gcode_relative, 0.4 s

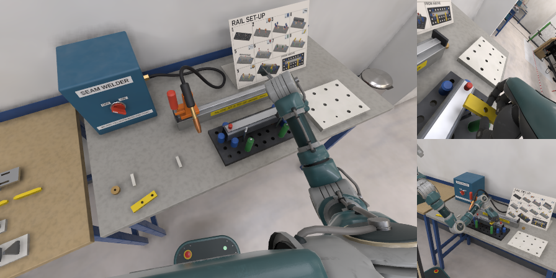R 517 -368 125, 0 -1 -100, 27 -96 1, 10, tips 17 29 107, 18 63 108, 6 45 63, -10 43 56, -22 41 51. Base. Head -9 59. Camera 120 -15 701, 50 -7 -86, -15 -99 0

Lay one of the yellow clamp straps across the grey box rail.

G91 G1 X3.8 Y1.6 Z-4.0 A0.0 B-0.5 C-1.1 S0.0
